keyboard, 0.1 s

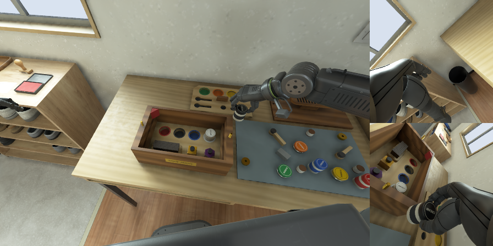R 202 441 377, 8 98 17, -91 1 41, 33, tips 13 18 104, 20 64 105, 5 63 105, -8 35 47, -18 35 43. L -540 404 298, 0 100 0, -11 0 -99, 81, tips 13 10 103, 18 -89 104, 3 -90 105, -11 -90 102, -24 -88 86. Base. Head -9 54. Camera 1495, 0 81 58, 100 0 0

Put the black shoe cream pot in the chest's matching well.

R> a24 q2 x15
